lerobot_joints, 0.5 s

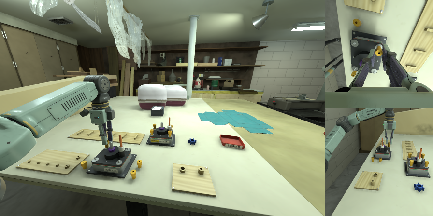R joints -49 122 77 75 61 108 -105, 742 41 97, 0 0 -100, 94 -33 0, 18. Torso joints 594. Base. Camera 243 -35 371, 89 -36 -28, -37 -93 0
{"j1.pos": -49.5, "j2.pos": 122.4, "j3.pos": 77.2, "j4.pos": 75.4, "j5.pos": 60.6, "j6.pos": 108.4, "j7.pos": -105.0, "grip.pos": 15, "t1.pos": 594.1, "forward.pos": 0.0, "left.pos": 0.0, "turn_left.pos": 0.0}

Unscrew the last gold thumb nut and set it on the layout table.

{"j1.pos": -49.6, "j2.pos": 123.6, "j3.pos": 78.5, "j4.pos": 74.9, "j5.pos": 59.0, "j6.pos": 107.6, "j7.pos": -160.5, "grip.pos": 10, "t1.pos": 593.1, "forward.pos": 0.0, "left.pos": -0.1, "turn_left.pos": 0.0}
